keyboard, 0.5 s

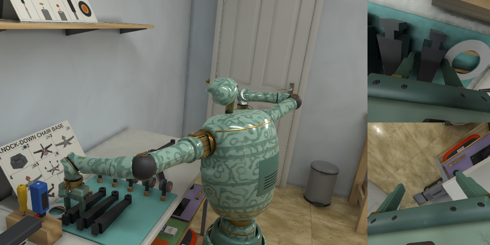R 400 630 1814, 0 100 1, -69 1 -72, 110. L -378 751 1019, 0 100 -1, -94 1 35, 56. Base. Camera 791, 2 32 95, 100 -7 0

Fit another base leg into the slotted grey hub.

L> d1 r5 x56
